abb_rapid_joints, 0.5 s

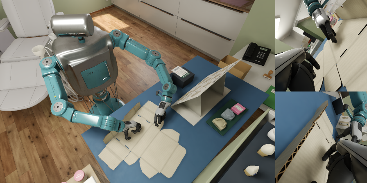R joints 83 15 -73 57 91 -54 -68, 653 -27 8, 39 1 -92, -6 100 -1, 37, tips 15 11 114, 15 83 115, 6 43 75. L joints 77 31 -68 58 113 -41 -71, 690 142 20, 38 -24 -89, -31 88 -37, 40, tips 15 -8 115, 15 -83 115, 6 -44 74. Torso joints 257. Base. Camera 1011 -197 898, -54 33 -77, 58 81 -6
T_ROB_R: MoveAbsJ [82.8,14.7,-72.8,57.2,90.8,-54.4,-67.9], vmax, fine, tool0;
T_ROB_R: g_MoveTo 36.9;
T_ROB_R: Set_thumb [15.1,11.2,114.1];
T_ROB_R: Set_index [15.3,82.9,114.8];
T_ROB_R: Set_middle [6.0,43.4,74.5];
T_ROB_L: MoveAbsJ [76.7,31.3,-67.8,58.4,113.1,-41.0,-71.1], vmax, fine, tool0;
T_ROB_L: g_MoveTo 40.3;
T_ROB_L: Set_thumb [14.9,-8.3,114.7];
T_ROB_L: Set_index [15.0,-83.4,115.0];
T_ROB_L: Set_middle [6.3,-43.8,74.3];
Set_torso [257.0];
Set_base [0.0,0.0,0.0];

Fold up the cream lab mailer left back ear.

T_ROB_R: MoveAbsJ [81.9,13.0,-73.5,54.0,90.7,-54.6,-69.9], vmax, fine, tool0;
T_ROB_R: g_MoveTo 44.5;
T_ROB_R: Set_thumb [15.7,10.6,115.1];
T_ROB_R: Set_index [17.3,95.6,117.6];
T_ROB_R: Set_middle [6.1,43.2,74.6];
T_ROB_L: MoveAbsJ [78.3,30.7,-67.8,58.3,112.5,-41.8,-69.3], vmax, fine, tool0;
T_ROB_L: g_MoveTo 37.9;
T_ROB_L: Set_thumb [14.9,-11.4,113.8];
T_ROB_L: Set_index [14.9,-83.7,115.3];
T_ROB_L: Set_middle [6.3,-43.8,74.4];
Set_torso [255.9];
